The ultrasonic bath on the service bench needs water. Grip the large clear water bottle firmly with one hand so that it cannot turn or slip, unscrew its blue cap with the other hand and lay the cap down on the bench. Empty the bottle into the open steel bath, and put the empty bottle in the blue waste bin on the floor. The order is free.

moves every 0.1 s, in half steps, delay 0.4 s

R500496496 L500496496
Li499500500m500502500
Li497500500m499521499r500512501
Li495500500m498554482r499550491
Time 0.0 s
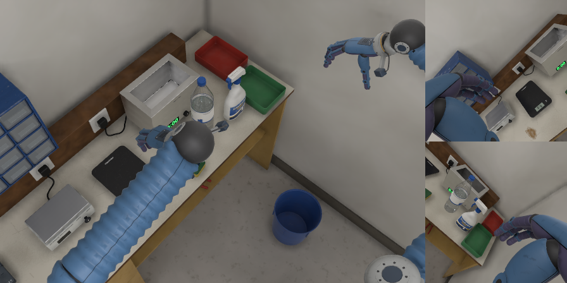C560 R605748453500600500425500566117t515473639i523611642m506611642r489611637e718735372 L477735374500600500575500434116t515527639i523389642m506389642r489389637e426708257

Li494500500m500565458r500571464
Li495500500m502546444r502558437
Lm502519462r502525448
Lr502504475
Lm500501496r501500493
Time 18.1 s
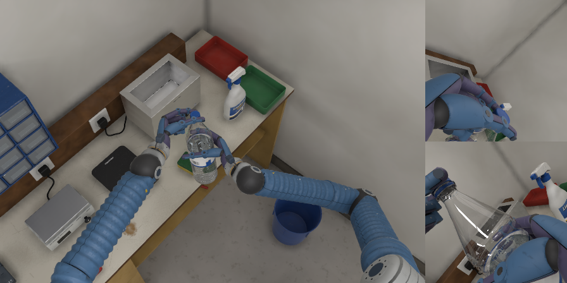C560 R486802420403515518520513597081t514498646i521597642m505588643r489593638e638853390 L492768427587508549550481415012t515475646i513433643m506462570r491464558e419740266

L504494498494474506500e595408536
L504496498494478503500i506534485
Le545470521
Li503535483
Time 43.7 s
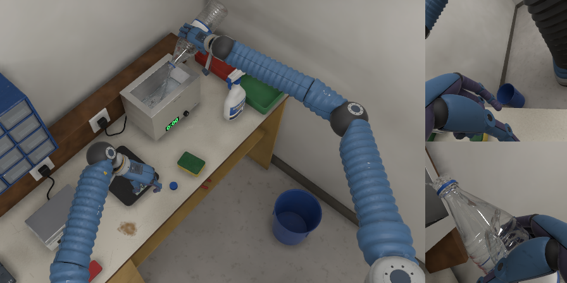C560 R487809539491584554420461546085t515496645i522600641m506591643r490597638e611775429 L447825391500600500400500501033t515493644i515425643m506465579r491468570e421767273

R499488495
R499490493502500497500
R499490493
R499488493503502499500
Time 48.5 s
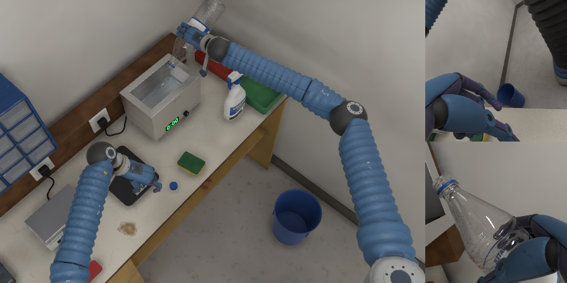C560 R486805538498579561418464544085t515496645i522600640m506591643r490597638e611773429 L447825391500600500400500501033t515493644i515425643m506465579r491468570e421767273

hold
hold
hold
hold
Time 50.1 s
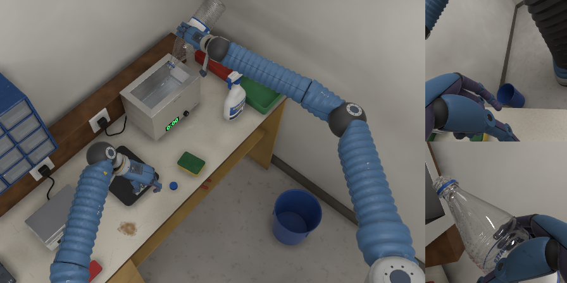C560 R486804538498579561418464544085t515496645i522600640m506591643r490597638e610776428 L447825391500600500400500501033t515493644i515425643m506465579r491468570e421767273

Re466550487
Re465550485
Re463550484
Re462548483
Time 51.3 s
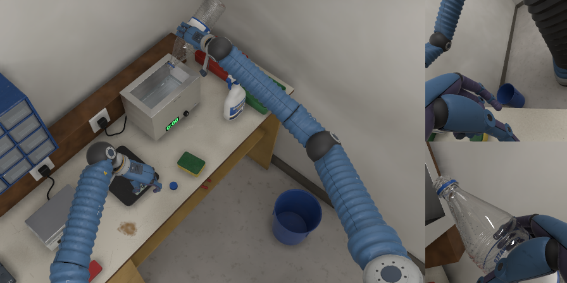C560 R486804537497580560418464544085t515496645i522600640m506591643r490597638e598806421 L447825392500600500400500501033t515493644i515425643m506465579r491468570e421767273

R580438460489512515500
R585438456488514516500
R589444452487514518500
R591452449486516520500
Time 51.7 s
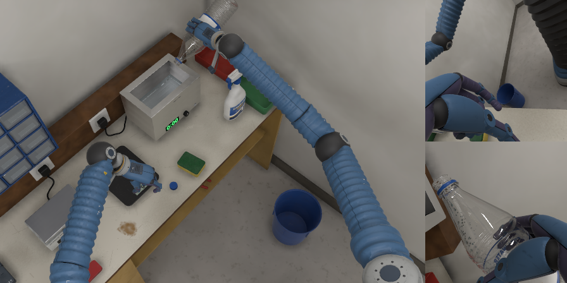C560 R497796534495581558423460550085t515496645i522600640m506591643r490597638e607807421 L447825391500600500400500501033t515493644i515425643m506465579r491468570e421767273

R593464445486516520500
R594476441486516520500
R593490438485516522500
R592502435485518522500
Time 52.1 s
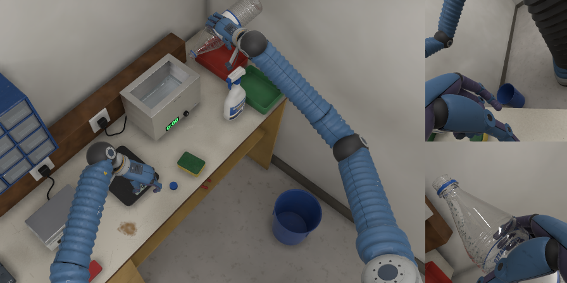C560 R514784525489585552434455560085t515496645i522600640m506591643r490597638e623808420 L447825391500600500400500501033t515493644i515425643m506465579r491468570e421767273

R588520435484518521500
R580532437484518521500e566552453
R576546440485516522500e540584442
R572560442485516522500e536592433
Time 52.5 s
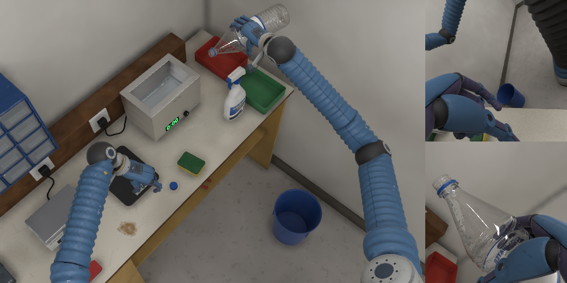C560 R533780513482587546449451571085t515496645i522600640m506591643r490597638e642811416 L448825391500600500400500501033t515493644i515425643m506465579r491468570e421767273

R567572444485516519500e536588429
R563574446486516517500 L499494497
R559580449486516517500
R554586450487516518500
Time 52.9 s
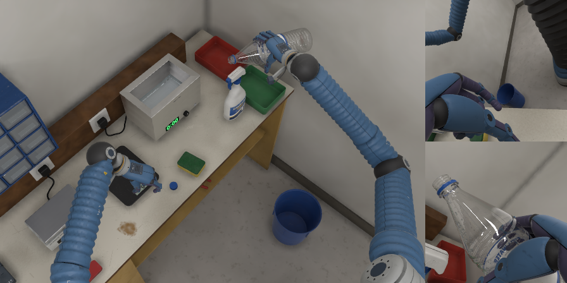C560 R550786500472587540467452581085t515496645i522600640m506591643r490597638e658822406 L447825391500600501400500500033t515493644i515425643m506465579r491468570e421767273

R550590453487516518500
R546594455488514516500
R543596458488514516500
R541598461488514516500
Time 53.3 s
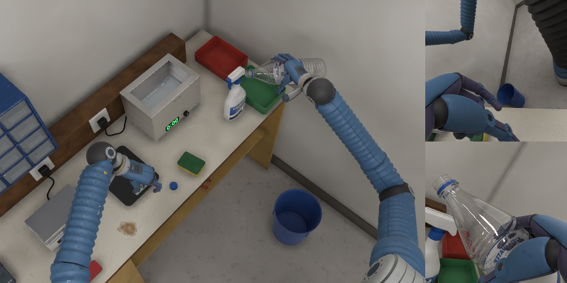C560 R563802489464586535483457589085t515496645i522600640m506591643r490597638e665841389 L447825391500600500400500501033t515493644i515425643m506465579r491468570e421767273

R539596460488514516500e499564401
R536598461489512515500
R532600463489512515500 L502496497
R531598465489512515500
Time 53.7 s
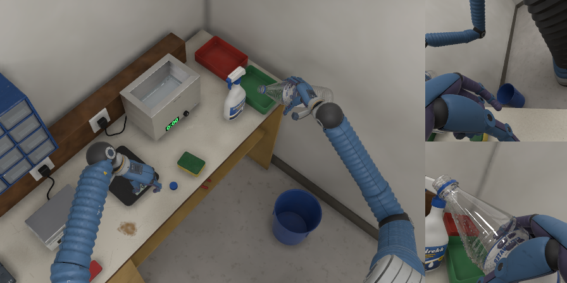C560 R573822479456584533498463593085t515496645i522600640m506591643r490597638e666859369 L447825391500600500400500501033t515493644i515425643m506465579r491468570e421767273

R530600467491512516500
R530600467491514516500
R528602467489514515500t502534503r500495500e481532408
R524602470489512515500
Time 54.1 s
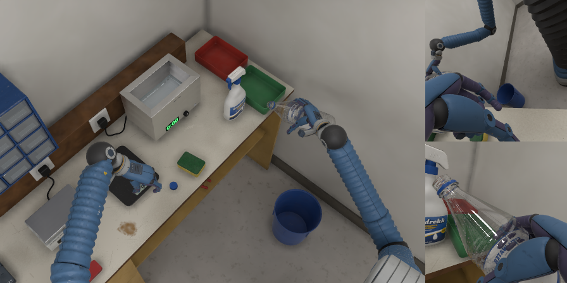C560 R580843472449580530511471595085t515496645i522600640m506591643r490597638e666872347 L447825391500600500400500501033t515493644i515425643m506465579r491468570e421767273

R524602470491512516500
R523602472491512516500
R523604472491512516500
R519604474491514516500e496508442
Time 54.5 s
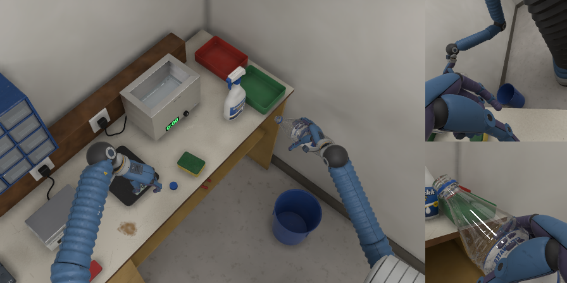C560 R586865465443576530523480595085t515496645i522600640m506591643r490597638e662881326 L447825391500600500400500501033t515493644i515425643m506465579r491468570e421767273

R519604474489514515500e522496457
R518604476489512515500e536488470
R517606478491512516500e521492471
R515606478491514516500e519492479
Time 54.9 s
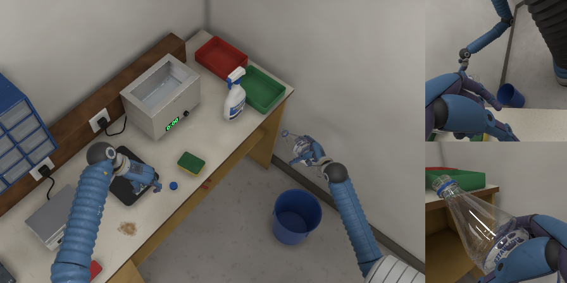C560 R591887459436571530533490594084t515497645i522600640m506591643r489597638e657885309 L447825391500600500400500501033t515493644i515425643m506465579r491468570e421767273

R515606478490514517500e509498484 L499498497
R513604482490512517500e508496493
R512606484488512516500e496502495
R510602487489514515500e480508498
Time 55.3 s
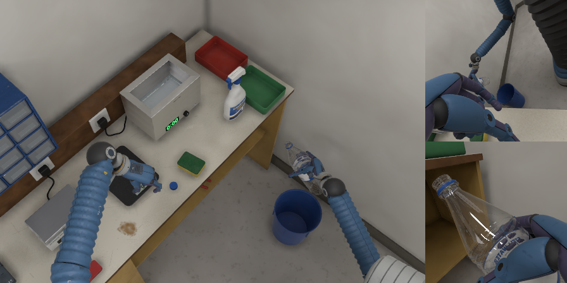C560 R594910455431566531542501591084t515497645i522600640m506591643r489597638e662883301 L448825391500600500400500501033t515493644i515425643m506465579r491468570e421767274

R509594489492514514500e470512499
R505580491493510512500e470512504
R503562495492508509500e474510508
R502548497493508508500
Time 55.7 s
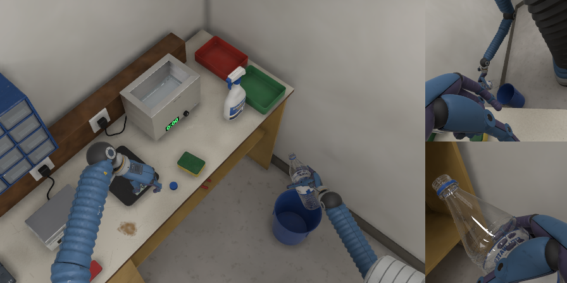C560 R596933451426559533549514586084t515497645i522600640m506591643r489597638e664883298 L447825391500600500400500501033t515493644i515425643m506465579r491468570e421767274

R501530498497506505500
R501512498499502502500
hold
R501494498
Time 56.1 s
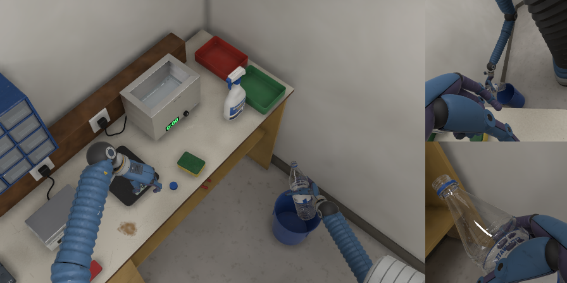C560 R597951450423554535554524581084t515497645i522600640m506591643r489597638e660885298 L447825391500600500400500501033t515493644i515425643m506465579r491468570e421767274

hold
hold
Rt501532502
hold
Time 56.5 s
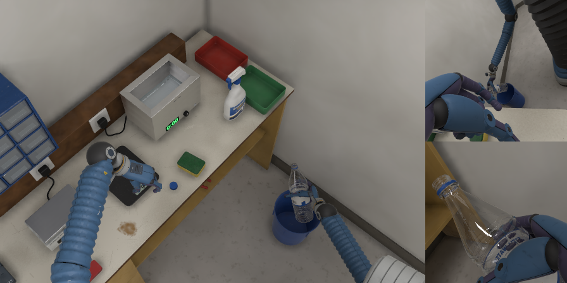C560 R598956450423552536555527579084t515497645i522600640m506591643r489597638e658885299 L447825391500600500400500501033t515493644i515425643m506465579r491468570e421767274

R500496500
hold
hold
hold
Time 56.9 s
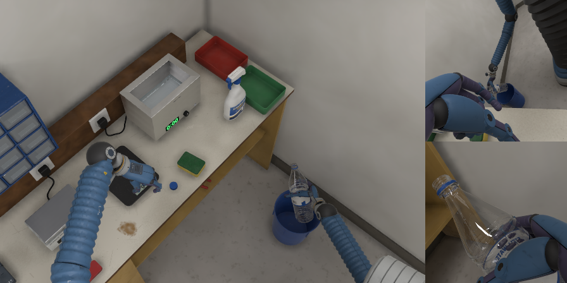C560 R598955450423552536555527579085t515496645i522600640m506591643r489597638e658885299 L447825391500600500400500501033t515493644i515425643m506465579r491468570e421767274

hold
hold
hold
hold
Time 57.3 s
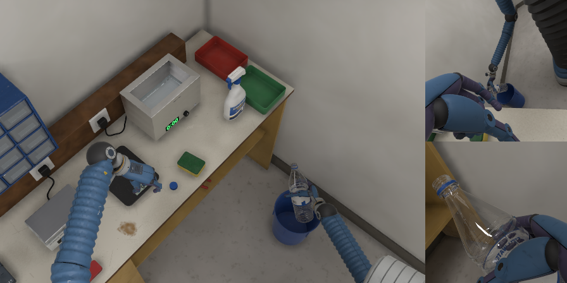C560 R598955450423552536555527579084t515497645i522600640m506591643r489598638e658885299 L447825391500600500400500501033t515493644i515425643m506465579r491468570e421767274

hold
hold
hold
hold
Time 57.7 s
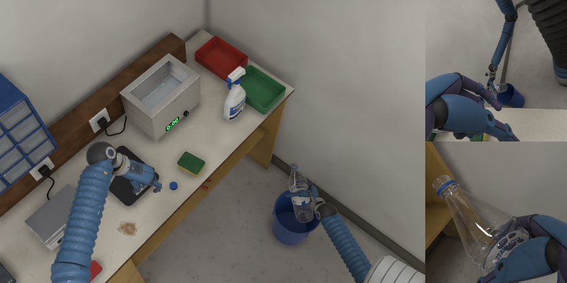C560 R598955450423553536555527579085t515496645i522600640m506591643r489598638e658885299 L447825391500600500400500501033t515493644i515425643m506465579r491468570e421767274

R499512497
R498530499
R500548500
R502560501
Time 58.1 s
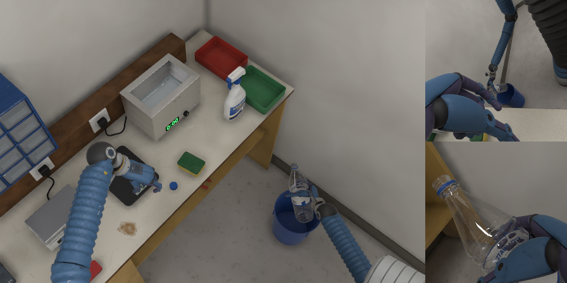C560 R598955450423553536555527579085t515496645i522600640m506591643r489598638e658885299 L447825391500600500400500501033t515493644i515425643m506465579r491468570e421767274

R501572498
R501580498
R499584497
R500584500
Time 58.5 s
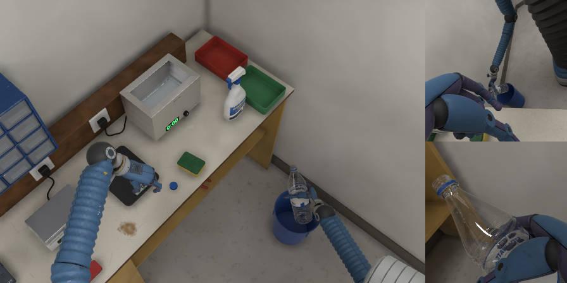C560 R597962450423552536555527579085t515496645i522600640m506591643r489598638e657885302 L447825391500600500400500501033t515493644i515425643m506465579r491468570e421767274

R501586498
R500584500
R501582498
R501578498
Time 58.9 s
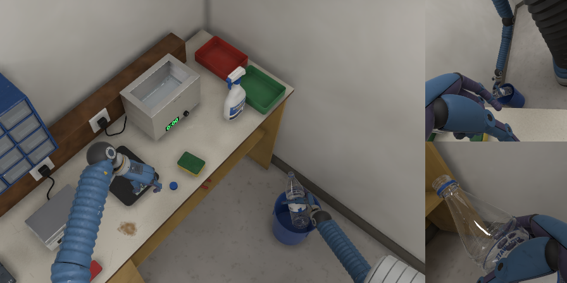C560 R597979450423552536555527579085t515496645i522600640m506591643r489598638e656885310 L447825391500600500400500501033t515493644i515425643m506465579r491468570e421767274

R501566498498500499500
R500554500
R500540500
R502528501
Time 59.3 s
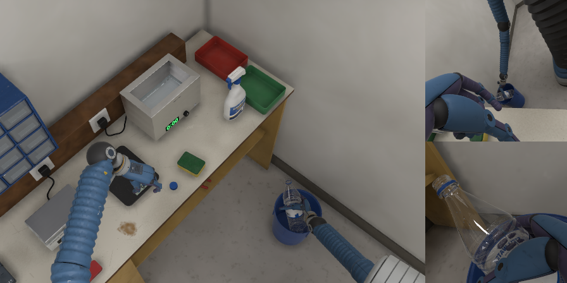C560 R597998450423552536555527579085t515496645i522600640m506591643r489598638e653884325 L447825391500600500400500501033t515493644i515425643m506465579r491468570e421767274

R501514498
hold
hold
hold
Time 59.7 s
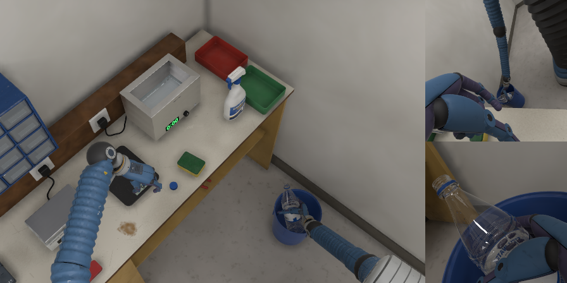C560 R597999450422552536555527579085t515496645i522600640m506591643r489598638e645882340 L447825391500600500400500501033t515493644i515425643m506465579r491468570e421767273

hold
hold
Rt501519503i500487502m500491499r500497500
Rt500503501i500498501m500498500r500499500
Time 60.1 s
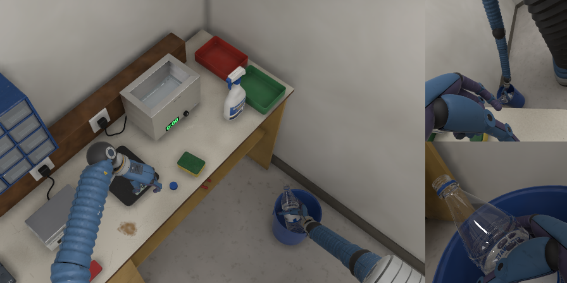C560 R598999450423552536555527579085t515496645i522600640m506591643r489598638e642882343 L447825391500600500400500501033t515493644i515425643m506465579r491468570e421767273

Rt500500501i500501500m500501500r500501500
Rt500500499
Rt500500498m500501500r500502500
Rt500498497i500501500m500502500r500502500
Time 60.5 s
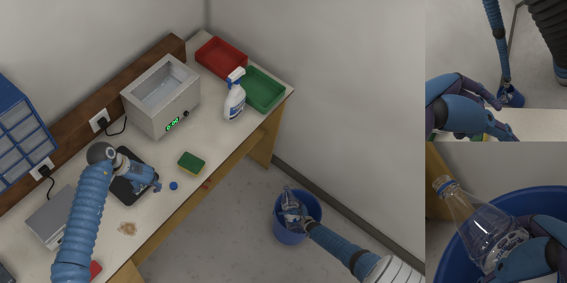C560 R597999450423552536555527579085t515496645i522600641m506591643r489598638e642882343 L447825391500600500400500501033t515493644i515425643m506465579r491468570e421767273

Rt500493498i500504500m500505499r500504500
Rt500491499i500502501m500507499r500504500
Rt500491499i501499501r500502500
Rt500494499i501496501r500499500
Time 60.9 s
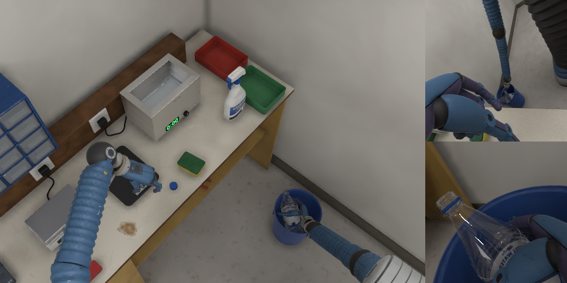C560 R597999450423552536555527579086t515496645i522601641m506593644r489599638e642882343 L447825391500600500400500501033t515493644i515425643m506465579r491468570e421767273

Rr500498500
hold
hold
hold
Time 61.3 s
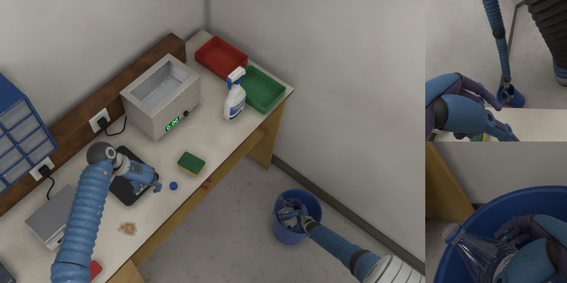C560 R597999450423552536555527579100t514487642i522603641m506599643r489603638e642882343 L447825391500600500400500501033t515493644i515425643m506465579r491468570e421767273

R502488497
R506472494
R511456493
R514438492
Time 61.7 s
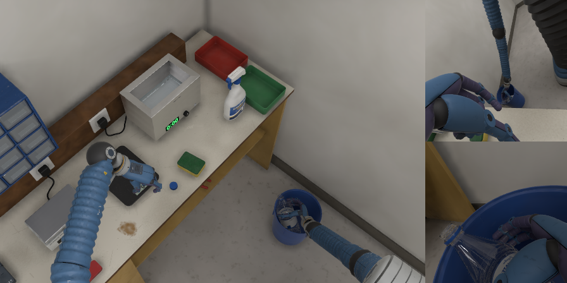C560 R597999450423552536555527579102t514484642i523601642m506600643r489601638e642882343 L447825391500600500400500501033t515493644i515425643m506465579r491468570e421767273

R515422490
R519408488
R519398490
R518392492
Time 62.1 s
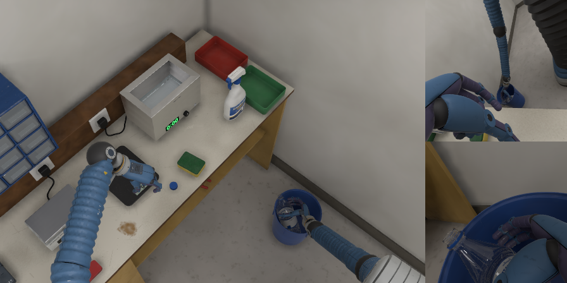C560 R599999449423553536555527579102t514484642i523601642m506600643r489601638e649882337 L447825391500600500400500501033t515493644i515425643m506465579r491468570e421767273

R514392492
R512396491e526494441
R511404493
R509418496
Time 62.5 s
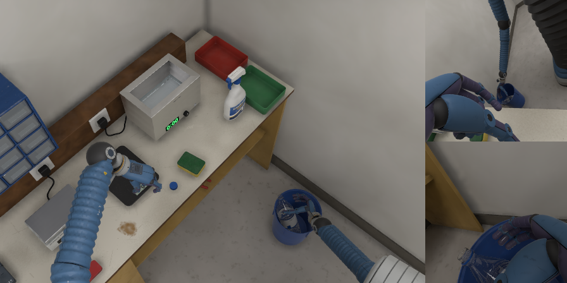C560 R603992447423553536555527579102t514484642i523601642m506600643r489601638e659883317 L447825391500600500400500500033t515493644i515425643m506465579r491468570e421767273

R506434494
R505448496
R504464498
R501480498
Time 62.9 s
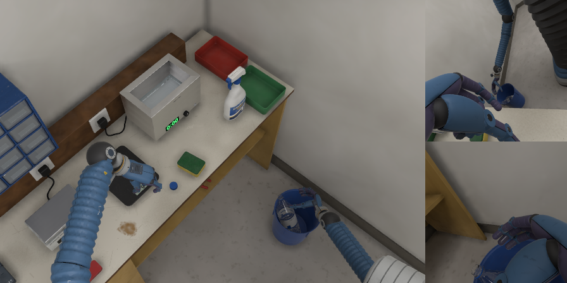C560 R606971446423553536555527579102t514484642i523601642m506600643r489601638e664883303 L447825391500600500400500501033t515493644i515425643m506465579r491468570e421767274

hold
hold
hold
hold
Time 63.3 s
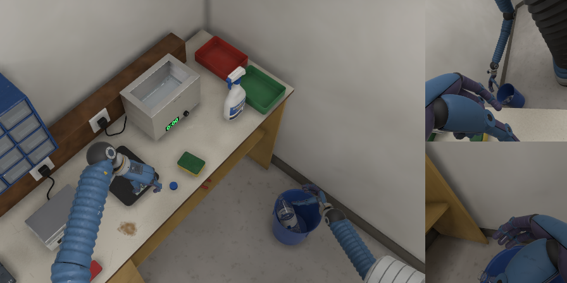C560 R607960445423553536555527579102t514484642i523601642m506600643r489601638e666882297 L447825391500600500400500501033t515493644i515425643m506465579r491468570e421767274

hold
hold
hold
hold
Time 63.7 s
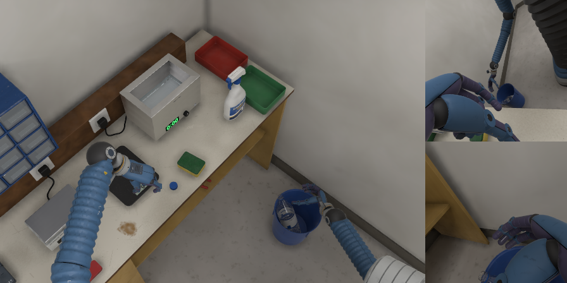C560 R607959445423553536555527579102t514484642i523601642m506600643r489601638e667882297 L447825391500600500400500501033t515493644i515425643m506465579r491468570e421767274

hold
hold
hold
hold
